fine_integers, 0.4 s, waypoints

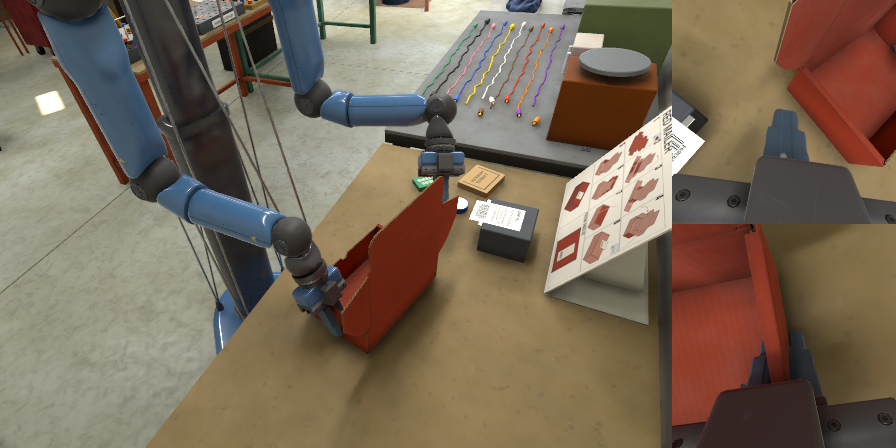R 474 -119 25, 42 1 -91, 3 -100 0, 13. L 495 215 131, 44 -55 -71, -73 -68 9, 0. Base. Camera 860 -445 763, -55 50 -67, 73 68 -9
47396,-11872,2523,-30617,-401,-6763,1294,49504,21451,13132,24075,-9913,9345,0,0,0,0

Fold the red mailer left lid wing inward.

47424,-11808,1799,-30607,-328,-6851,0,55624,21373,12378,19736,-13796,9916,84,-7,-10,-8
